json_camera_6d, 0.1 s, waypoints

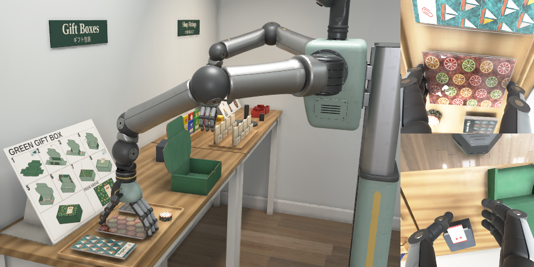R 42 -32 1897, -5 98 18, -33 15 -93, 54, tips 0 -37 145, 23 35 147, 0 35 146, -23 35 147. L -219 276 1338, -2 97 25, -95 -9 29, 126, tips 0 84 140, 23 -82 142, 0 -82 142, -23 -82 142. Base. Camera 1408, 2 -97 -25
{"right": {"position": [0.042, -0.032, 1.897], "rotation": [0.944, 0.109, -0.313, -0.327, 0.155, -0.932], "gripper": 0.054, "thumb": [0.000, -0.037, 0.145], "index": [0.023, 0.035, 0.147], "middle": [0.000, 0.035, 0.146], "ring": [-0.023, 0.035, 0.147]}, "left": {"position": [-0.219, 0.276, 1.338], "rotation": [-0.300, 0.232, -0.925, -0.954, -0.093, 0.286], "gripper": 0.126, "thumb": [0.000, 0.084, 0.140], "index": [0.023, -0.082, 0.142], "middle": [0.000, -0.082, 0.142], "ring": [-0.023, -0.082, 0.142]}, "base": [0.000, 0.000, 0.000]}

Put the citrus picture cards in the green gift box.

{"right": {"position": [0.042, -0.032, 1.897], "rotation": [0.944, 0.108, -0.313, -0.327, 0.154, -0.932], "gripper": 0.055, "thumb": [0.000, -0.037, 0.144], "index": [0.023, 0.036, 0.147], "middle": [0.000, 0.036, 0.146], "ring": [-0.023, 0.035, 0.147]}, "left": {"position": [-0.219, 0.274, 1.338], "rotation": [-0.308, 0.234, -0.922, -0.951, -0.090, 0.295], "gripper": 0.126, "thumb": [0.000, 0.074, 0.144], "index": [0.023, -0.077, 0.144], "middle": [0.000, -0.076, 0.145], "ring": [-0.023, -0.076, 0.145]}, "base": [0.001, 0.000, 0.000]}
